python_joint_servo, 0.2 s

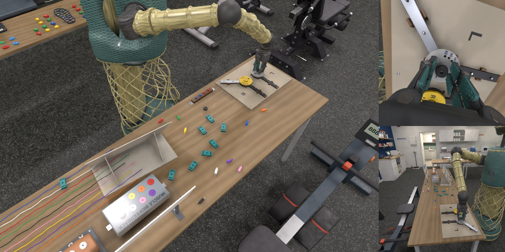R joints 108 6 40 82 -57 -50 5, 815 35 61, 0 0 -100, 77 -64 0, 33. Torso joints 687. Base. Camera 605 -1424 1232, -11 60 -79, 98 19 0
arm.servo_j([1.887, 0.108, 0.702, 1.424, -1.001, -0.866, 0.081])
arm.gripper.move(0.033)
torso.move(0.687)
base.move(0.000, 0.000, 0.000)

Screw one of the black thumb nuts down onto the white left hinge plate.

arm.servo_j([1.848, 0.148, 0.773, 1.421, -1.081, -0.911, -0.368])
torso.move(0.688)
